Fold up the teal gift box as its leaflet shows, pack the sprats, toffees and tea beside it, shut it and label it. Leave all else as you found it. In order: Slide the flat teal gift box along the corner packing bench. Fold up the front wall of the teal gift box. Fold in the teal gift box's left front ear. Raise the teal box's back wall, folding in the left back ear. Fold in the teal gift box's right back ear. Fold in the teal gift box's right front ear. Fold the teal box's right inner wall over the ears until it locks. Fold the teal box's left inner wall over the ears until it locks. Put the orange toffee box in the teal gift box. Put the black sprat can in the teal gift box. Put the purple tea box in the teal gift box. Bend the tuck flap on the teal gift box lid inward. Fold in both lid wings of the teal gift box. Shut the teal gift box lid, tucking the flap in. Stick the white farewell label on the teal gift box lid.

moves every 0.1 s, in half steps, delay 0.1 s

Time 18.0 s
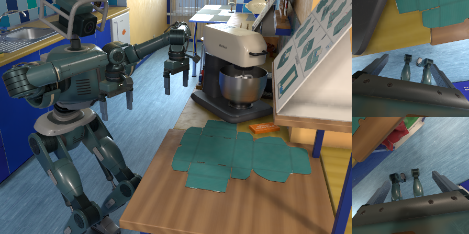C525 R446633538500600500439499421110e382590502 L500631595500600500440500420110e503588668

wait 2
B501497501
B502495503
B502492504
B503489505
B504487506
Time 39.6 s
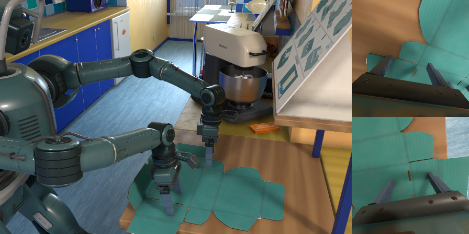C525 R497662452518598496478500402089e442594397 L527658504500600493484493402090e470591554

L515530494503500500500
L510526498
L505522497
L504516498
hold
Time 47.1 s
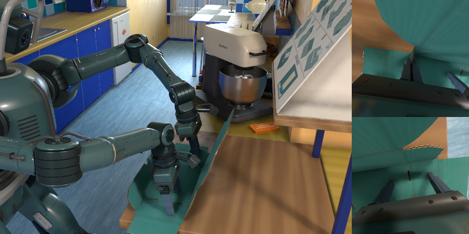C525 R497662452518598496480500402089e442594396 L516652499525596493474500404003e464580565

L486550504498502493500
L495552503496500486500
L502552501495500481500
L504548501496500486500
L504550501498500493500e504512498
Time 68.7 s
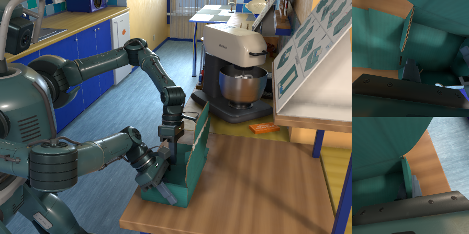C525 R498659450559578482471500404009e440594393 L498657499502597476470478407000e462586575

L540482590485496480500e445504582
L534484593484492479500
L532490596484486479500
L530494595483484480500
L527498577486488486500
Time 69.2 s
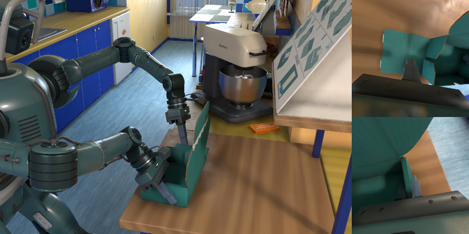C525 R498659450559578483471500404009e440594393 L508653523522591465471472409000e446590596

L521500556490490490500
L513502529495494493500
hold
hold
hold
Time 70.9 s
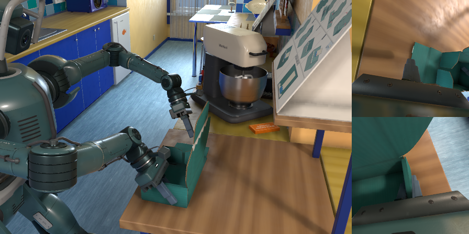C525 R498659450560578483471501404009e440594392 L515657540538581455479460411000e434598607

R504526495506500492500 L504516498
R504526495506500492500 L501508496500500500500
R504526495505500494500 L497504485
R504526495502500494500 L495504475e512492492
R505526497497500495500 L495502475
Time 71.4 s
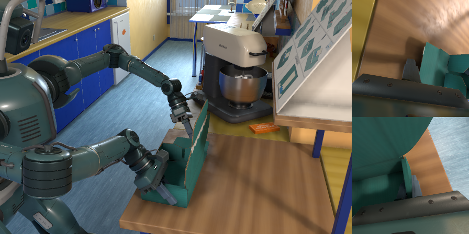C525 R498659450561578489472509405009e438595389 L515660540539580454480459411000e434599607

R505526497493500496500 L498498480
R505526497488500498500 L498490483503504500500
R504526498488500498500 L498478483503506497500
R504526498490500497500 L496464476505510494500
R504526495493500496500 L495456472508512491500
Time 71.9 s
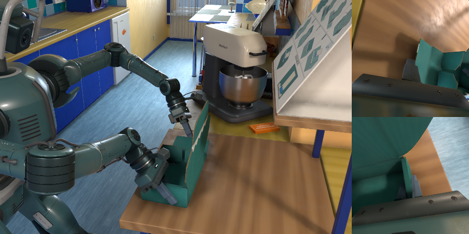C525 R498659450560578485471503404009e440594391 L514658536540580455478460411000e435597606

R504526495494500495500 L494450466512512489500
L492450462513510487500
L490450455514508486500
L488454451514504486510e518468481
Re503510505 L485460449516502487508
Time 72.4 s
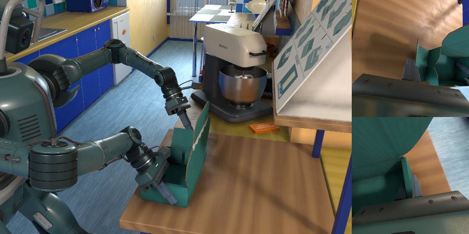C525 R498659450560578483471500404009e440594393 L512644528545580459466473410000e437593604

L484466448516498487513
L483474445514494486500
R504526495497500495500 L483480445514492486535
L485490446512492492500
L487500450511492496540
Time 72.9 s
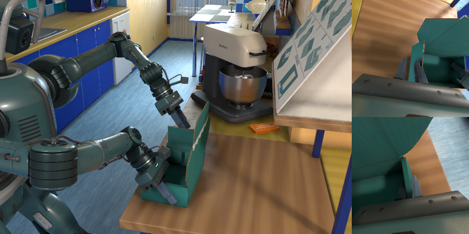C525 R498659450560578483472500404009e440593393 L508635514556578472467490406025e445584596

L493516455508494499536
L499530463506496499540
L508542475504496498534
L514550483504496495500
L520554488504496495500
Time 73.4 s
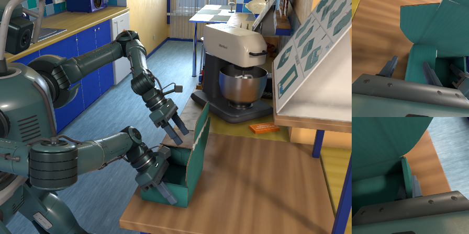C525 R498659450559578482471500404009e440593393 L506639503560578481472498404070e454582585

L525554492e519516477
L529552493
L528550495502500501485
L525546495
L521538497500500500471
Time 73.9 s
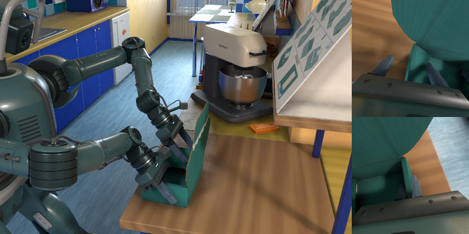C525 R498659450560578483471500404009e440593393 L511652500562577483474500404085e460587579

L514526499
L507518501500498500473
L503512500
L503508503503500500500
L506508508504500501482
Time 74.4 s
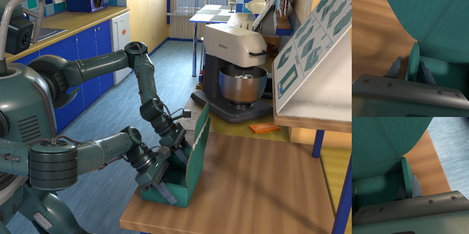C525 R498659450560578483472500404009e440593393 L513657499562576482474499404042e461590577

hold
L509510515
hold
L510510519504494501482
hold
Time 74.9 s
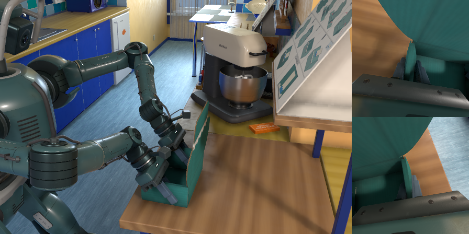C525 R498659451560578483472501404009e440593393 L513657498561576480472498404027e461590577

L510512516506496499490
L508514509506498499492
L506512508506498499494
L508510506504500501486
L506510505503500500500
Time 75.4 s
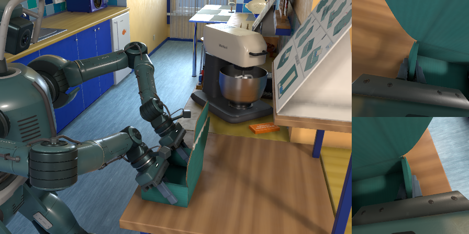C525 R498659451560578483472501404009e440593393 L513658500562576482474499403014e461590577

hold
hold
hold
hold
hold
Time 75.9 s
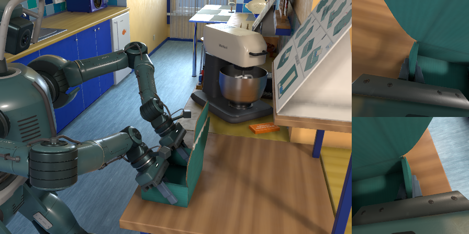C525 R498659451560578483472501404009e440593393 L513658500562577483474500404009e461590577

hold
hold
L506514505500498500508
L506520505
L506528505500500500500
L506534505
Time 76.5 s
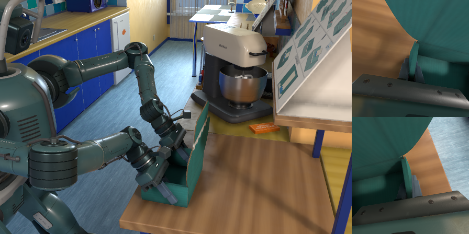C525 R498659451560578483472501404009e440593393 L513658500562577483474500403010e461590577

L506538505e504510495
L506538505e504512495
L506538505
hold
hold
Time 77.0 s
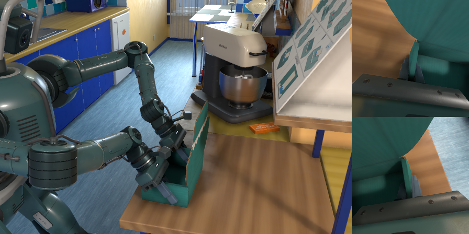C525 R498659451560578483472501404009e440593393 L513659500561578483474500403010e462590576

hold
hold
R502522491497500495510 L507530504499500494510
R502516491497500495518 L507522504499500494518
R501506493497498495500 L506510505
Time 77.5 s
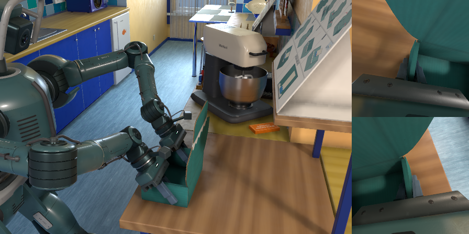C525 R498659451560579483472500404016e440593393 L513659500560578484474500403020e462590576

R499492494498496496511 L503496505498500496507
R487472497 L492474509500500497500
R475450505501498498504 L477450509500500500504
R461436512502498504500 L463434511500502503500
R455434510502498507500 L456432513501502506500e474460525
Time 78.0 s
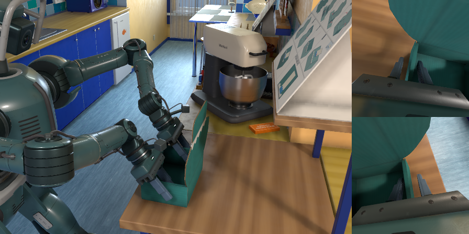C525 R494652451559579484474500404036e439590391 L510652502559579484474500403036e460587579

R447440495501498508500 L451438527502498510500
R437446476502498510500 L445444545504496511500
R428454456504498511500 L438450563504496514500
R421462442503498513500 L436452574504496517500
R416464436503498513500 L434454580505496519500
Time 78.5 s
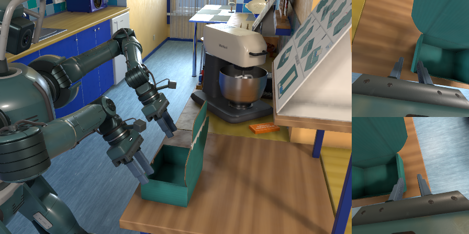C525 R478637445553584487476500403036e430580382 L495636513551585487476500403036e449580590

R414464434503498513500 L435456579505494519500
R416464433501498514500 L444464565506496515500e445508545
R417464434503496515500 L459474547504496511500e459506531
R416464433504496514500 L477486528e476504516
R419466435503498513500
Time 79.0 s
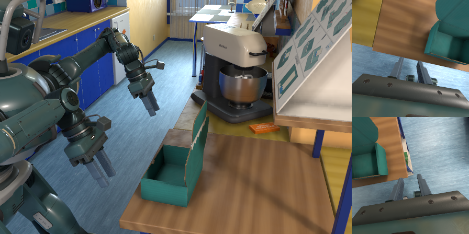C525 R455627427543590491479500402036e408579364 L480626530540591491480500402036e434582604

R432472447501498511500 L500502503502500501500
R452480463501498508500
R475490480501500506500
R492496494500500503500
R500500500
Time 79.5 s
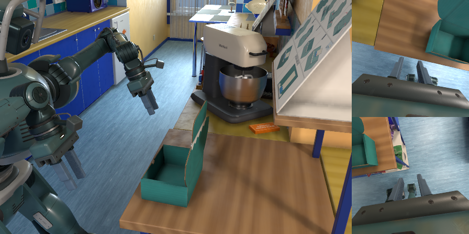C525 R442621417537593493480500402036e389583355 L480626530540591492480500402036e433582605

hold
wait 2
R498500499 L497500500
L497498500
R498500499
hold
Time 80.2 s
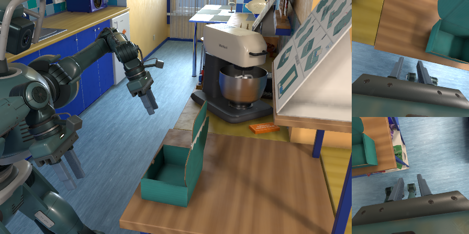C525 R441621417536593493480500402036e388583355 L480626530540591492480500402036e433582605

hold
B500501499
B501504493
B502511481
B504519468
B505526457
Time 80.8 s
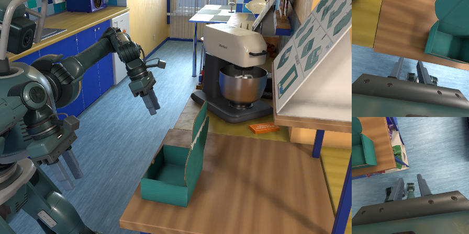C525 R440621417536593491477500403036e386583356 L483626529539591491477500403036e436582605

B506530450
B506531447
B506530449
B506527455
B505522463
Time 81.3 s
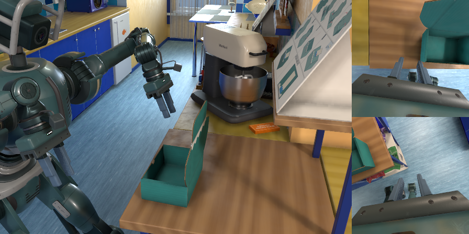C525 R433621420534593485459500409036e369583370 L495626522537591484459500409036e463582605

B503515474
B501507488
hold
hold
hold
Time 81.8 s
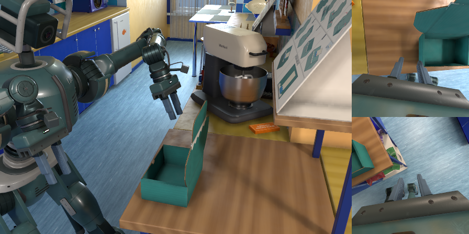C525 R431621421533593483453500411036e362583377 L500626519536591481453500412036e475582604

hold
L522506511501494498517
L546512523500486497535
L574518536501480496500
L594522544501474496529
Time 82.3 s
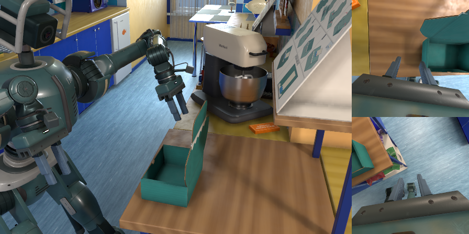C525 R431621421533593483454500411036e362583377 L506627523538591484460501409053e475584605

L603524549502472494500
L601524550501474496500
L600522552501476498500e504506498
L600522552500478500500e506498492
L600520552500480500500
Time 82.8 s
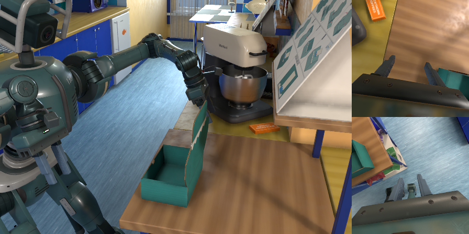C525 R431621421533593483454500411036e362583377 L533634536543590495482503402078e475588606

L599520553499482502500
L599522553500482503500
L598522555500482503500
L596522556500480500500
L595522558500480497500e525496464
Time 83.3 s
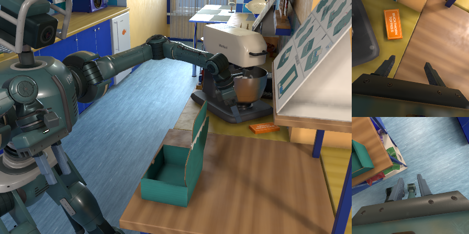C525 R431621421533593483454500411036e362583377 L559640552540592502500502400078e480588601

L592524558500482497500
L589524555500482497500
L569526542498482499500
L546524525498486499500
L522514511498492499500
